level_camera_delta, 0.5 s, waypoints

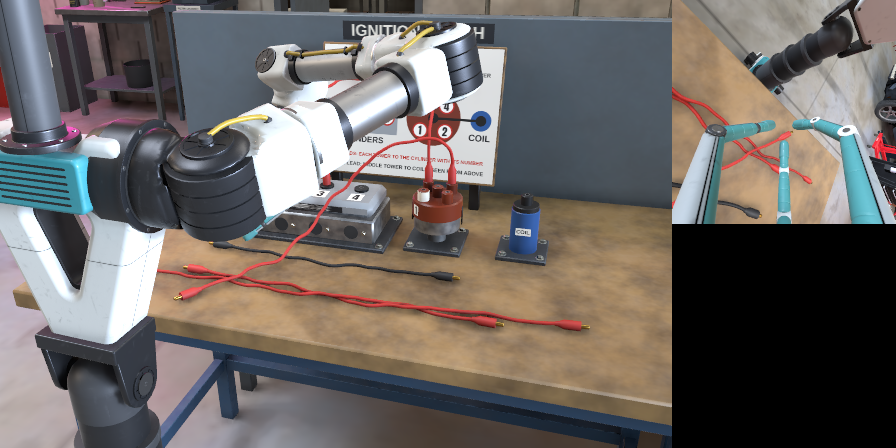R -203 558 1145, -44 79 -43, -90 -39 19, 30, tips 0 -22 199, 19 11 199, -19 11 200. Base. Camera 699, -2 43 90, 100 4 0

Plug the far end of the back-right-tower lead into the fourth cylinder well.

R389597494468526514501t500500500i501500500m500500500 B500500500
